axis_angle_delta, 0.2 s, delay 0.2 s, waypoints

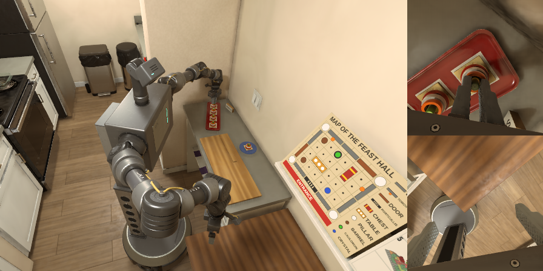R 458 -348 261, 0 0 -100, 0 -100 0, 110. L 283 828 50, 0 0 -100, 64 77 0, 12. Base. Camera 461 -805 1217, -11 72 -69, 98 19 4

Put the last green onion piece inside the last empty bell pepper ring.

right position: 0.0 0.0 0.0
left position: 0.0 0.0 0.0; rotation: 0.72 -0.69 0.06 0.1; gripper: 2.1
base: 0.0 0.0 0.0
